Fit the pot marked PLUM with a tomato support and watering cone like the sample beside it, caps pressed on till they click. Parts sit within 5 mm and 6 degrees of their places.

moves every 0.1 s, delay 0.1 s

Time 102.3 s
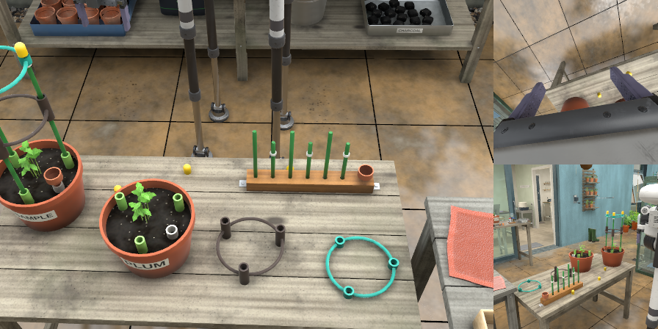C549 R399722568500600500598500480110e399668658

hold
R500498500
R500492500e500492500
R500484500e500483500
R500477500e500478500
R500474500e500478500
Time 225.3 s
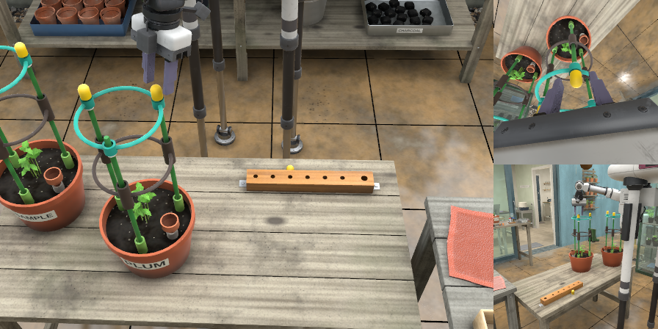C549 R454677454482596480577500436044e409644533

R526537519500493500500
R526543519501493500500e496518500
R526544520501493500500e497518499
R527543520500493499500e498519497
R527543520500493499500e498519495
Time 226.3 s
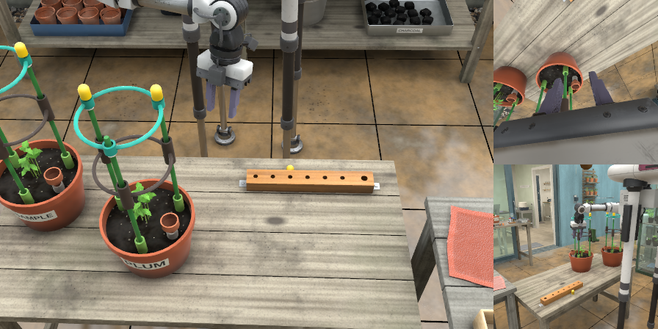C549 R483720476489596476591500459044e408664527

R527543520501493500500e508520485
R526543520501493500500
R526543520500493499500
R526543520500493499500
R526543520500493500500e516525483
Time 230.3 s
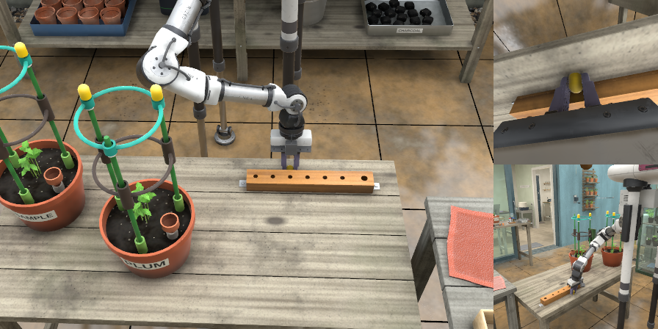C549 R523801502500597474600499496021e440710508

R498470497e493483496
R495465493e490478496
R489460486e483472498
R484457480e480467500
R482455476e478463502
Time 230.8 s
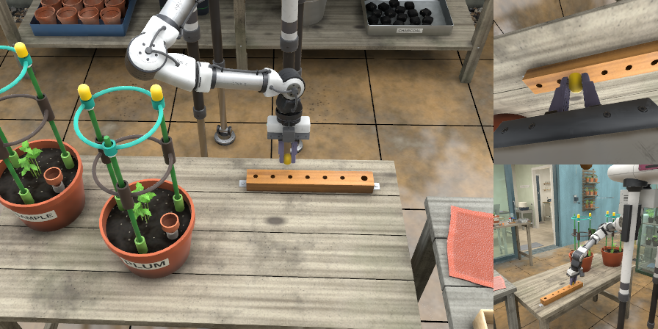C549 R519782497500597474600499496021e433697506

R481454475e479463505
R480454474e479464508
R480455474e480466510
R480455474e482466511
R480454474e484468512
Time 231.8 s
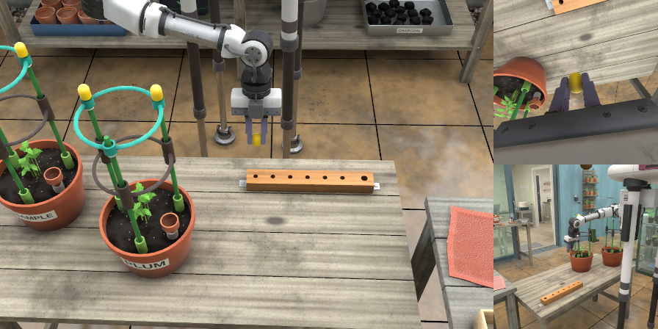C549 R497733469499597474600500496021e415662518

R480454474e494478511
R480455475e496482509
R480455474e498482507
R480455474e501481505
R480454474e502482504
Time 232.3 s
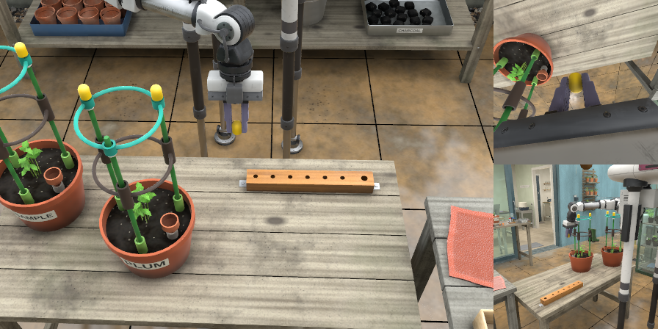C549 R487709455499597474600500496021e414652522

R479455474e504484502
R478456474e505485501
R475458475e505485501
R471460475
R466463475
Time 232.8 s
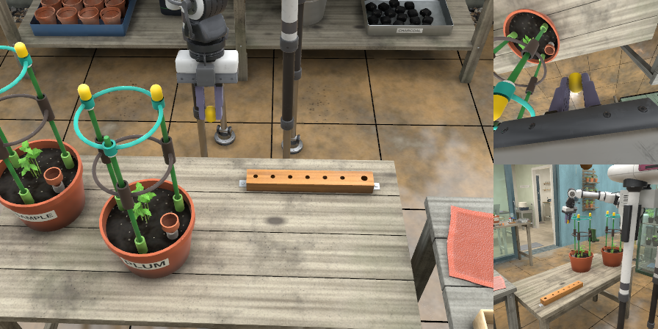C549 R473686441498597474600501496021e416644523

R463466476
R459471476e504492500
R456477477e504493499
R452484477e503497498
R450489478e503500497
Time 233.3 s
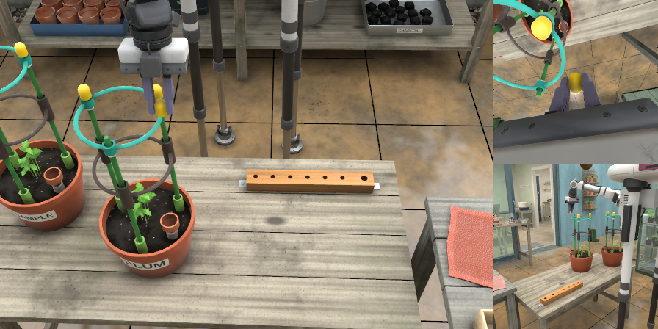C549 R451671428498597474600501496021e418641522

R451494480e504501494
R455498482e504503494
R469506487
R484512493
R495509497
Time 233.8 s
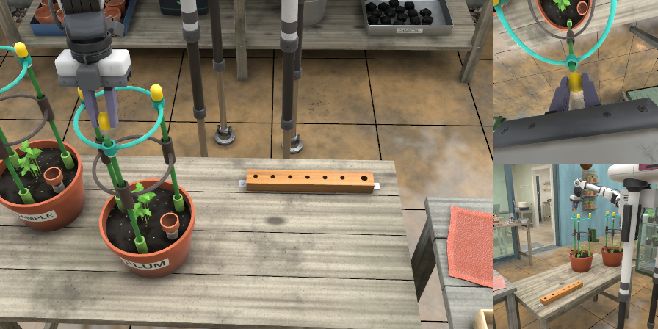C549 R432672420498597474600501495021e419643520

R499504500
hold
hold
R500505500
R500510500
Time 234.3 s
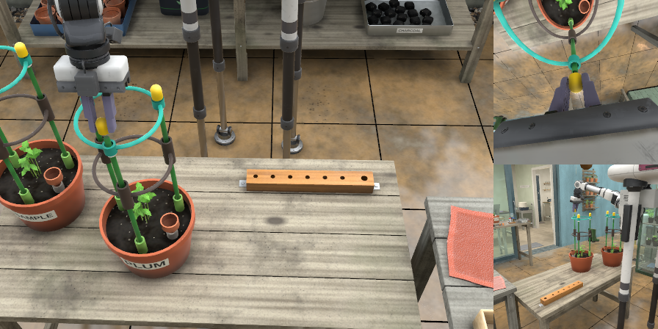C549 R431673420498596474600501495021e418644520

R500513500
R500514500
R500513500
R500512500
R500510500
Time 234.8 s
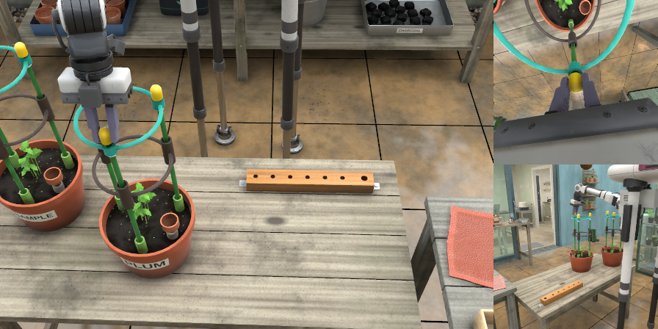C549 R431680420498596474600501495021e416648521

R500509500
R500511500e498503501
R499513499e499501500
R499514499
hold
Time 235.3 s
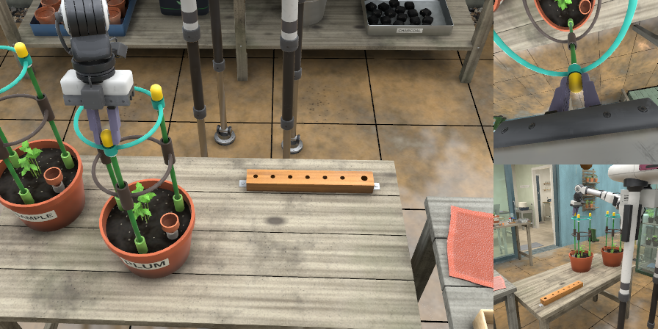C549 R432681420497596472600501496021e416648522

hold
hold
R499509498
R499505498
R499502498
R500500499501500500523
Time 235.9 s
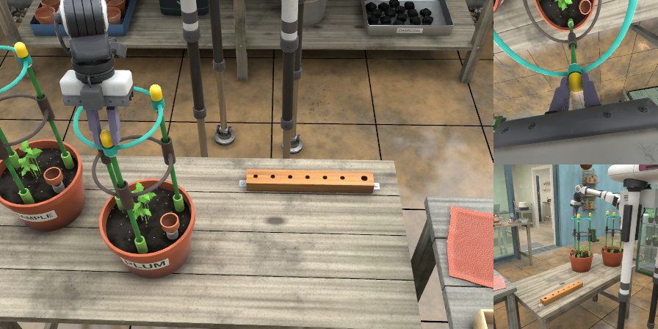C549 R431681420498596473600501495021e416648521

R500500500
hold
hold
hold
R500499500
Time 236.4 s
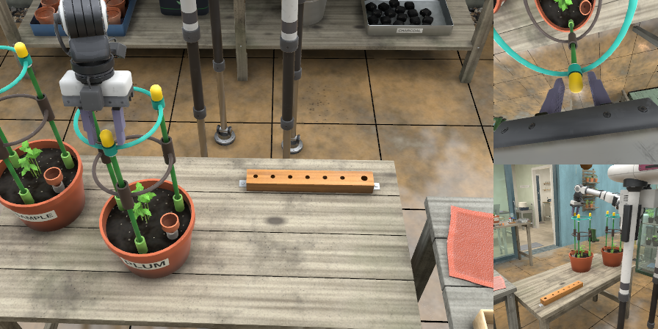C549 R431681420497596474600501495044e416648521

R500498500
R500491502
R501483505
R502474511
R504469518
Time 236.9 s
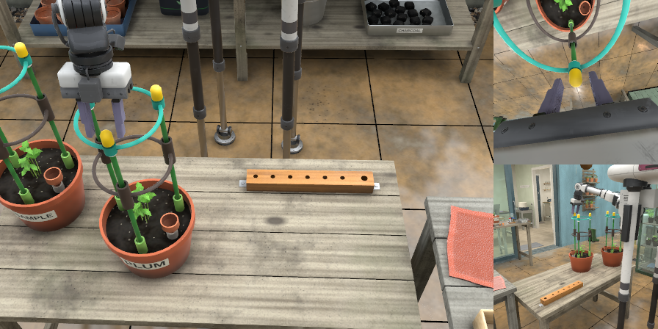C549 R432674422497596474600501495044e417645522

R508473529e491482520
R513480539
R515486544
R516488545e484493531
R516490543e487491530
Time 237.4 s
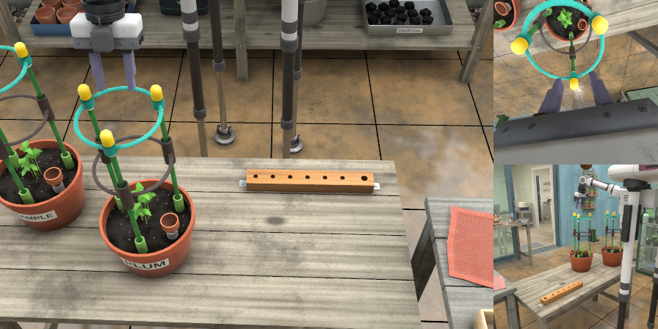C549 R438663442497596473600502495044e409638537

R514491539
R511493530
R507496520
R503498509
R501500503
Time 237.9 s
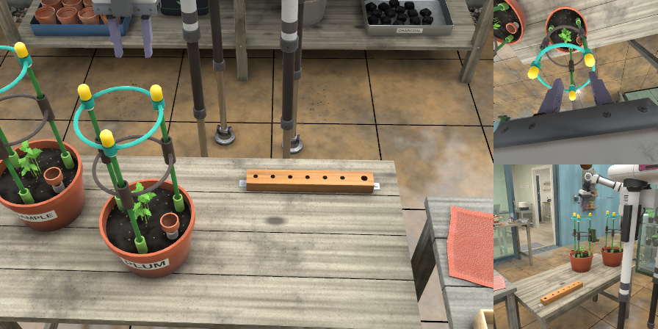C549 R443660456497596474600502495044e405636546

hold
hold
hold
hold
hold
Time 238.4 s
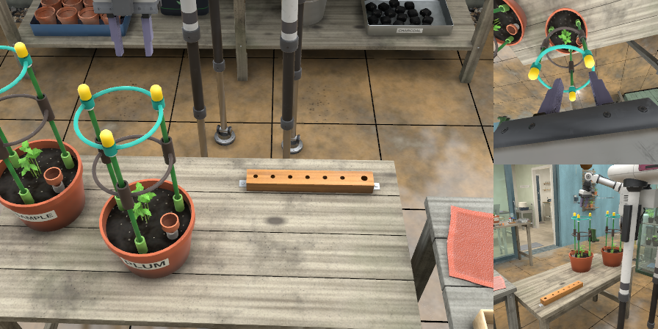C549 R443660456497596474600501495044e405636546

hold
hold
hold
hold
hold
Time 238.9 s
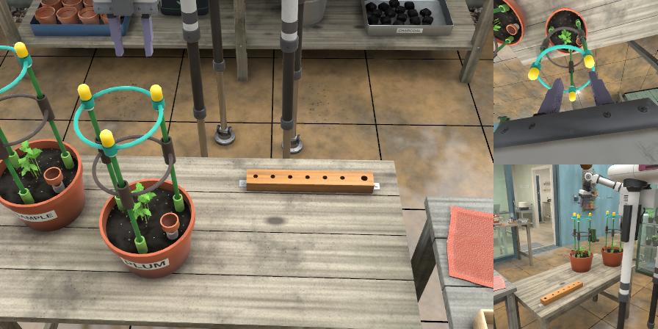C549 R443660456497596474600501495044e405636546

done
